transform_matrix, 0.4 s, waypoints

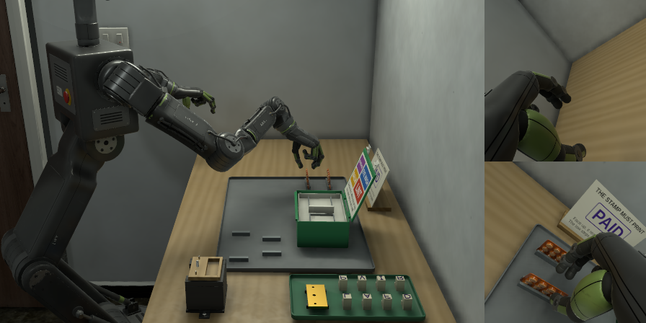R 620 -258 86, 4 -2 -100, 81 -58 4, 26, tips 15 26 124, 24 67 126, 6 67 125, -10 40 66, -22 39 59. L 480 177 176, 39 -14 -91, -86 30 -42, 58, tips 15 -10 124, 24 -83 125, 6 -83 125, -10 -40 66, -21 -39 60. Base. Camera -517 -1656 778, 50 79 -35, 84 -54 -2
right matrix: 0.580 0.814 0.036 0.620 0.815 -0.579 -0.024 -0.258 0.001 0.043 -0.999 0.086; gripper: 0.026; thumb: 0.015 0.026 0.124; index: 0.024 0.067 0.126; middle: 0.006 0.067 0.125; ring: -0.010 0.040 0.066; little: -0.022 0.039 0.059
left matrix: -0.336 -0.855 0.394 0.480 -0.942 0.304 -0.145 0.177 0.004 -0.420 -0.908 0.176; gripper: 0.058; thumb: 0.015 -0.010 0.124; index: 0.024 -0.083 0.125; middle: 0.006 -0.083 0.125; ring: -0.010 -0.040 0.066; little: -0.021 -0.039 0.060
base: 0.000 0.000 0.000

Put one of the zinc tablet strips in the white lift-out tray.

right matrix: 0.572 0.819 0.046 0.624 0.820 -0.571 -0.037 -0.259 -0.004 0.059 -0.998 0.047; index: 0.024 0.068 0.126; little: -0.021 0.039 0.060
left matrix: -0.336 -0.856 0.393 0.480 -0.942 0.304 -0.144 0.177 0.004 -0.418 -0.908 0.176; index: 0.024 -0.084 0.125; middle: 0.006 -0.084 0.125; little: -0.021 -0.039 0.059
